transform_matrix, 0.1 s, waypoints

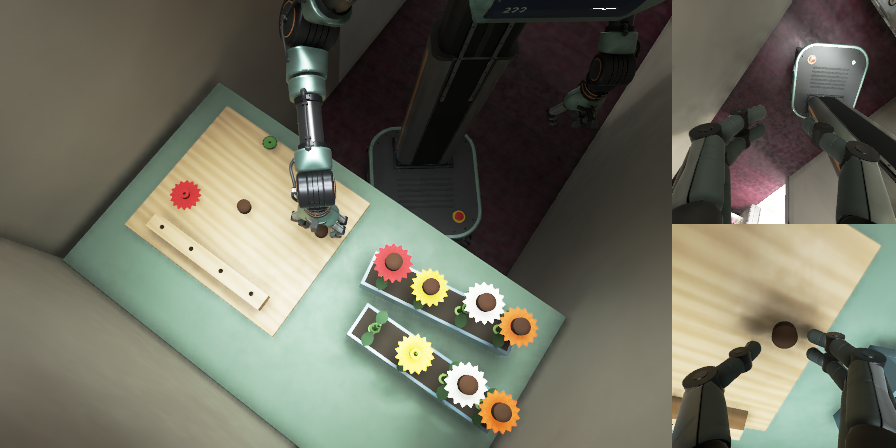R 339 -389 54, 6 1 -100, 21 98 2, 51, tips 0 -35 145, 12 34 146, -12 33 147. L 54 254 12, 0 3 -100, 1 -100 -3, 39, tips 0 29 145, 12 -28 147, -12 -28 147. Base. Camera 626 -365 1168, -25 1 -97, 2 100 1
right matrix: -0.976 0.212 0.057 0.339 0.213 0.977 0.008 -0.389 -0.054 0.020 -0.998 0.054; gripper: 0.051; thumb: 0.000 -0.035 0.145; index: 0.012 0.034 0.146; middle: -0.012 0.033 0.147
left matrix: 1.000 0.011 0.004 0.054 0.011 -1.000 0.028 0.254 0.004 -0.028 -1.000 0.012; gripper: 0.039; thumb: 0.000 0.029 0.145; index: 0.012 -0.028 0.147; middle: -0.012 -0.028 0.147
base: 0.000 0.000 0.000

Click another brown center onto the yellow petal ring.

right matrix: -0.974 0.217 0.069 0.338 0.218 0.976 0.009 -0.389 -0.065 0.024 -0.998 0.054; gripper: 0.050; thumb: 0.000 -0.034 0.146
left matrix: 1.000 0.012 0.012 0.054 0.011 -1.000 0.026 0.253 0.012 -0.026 -1.000 0.012; gripper: 0.040; thumb: 0.000 0.029 0.146
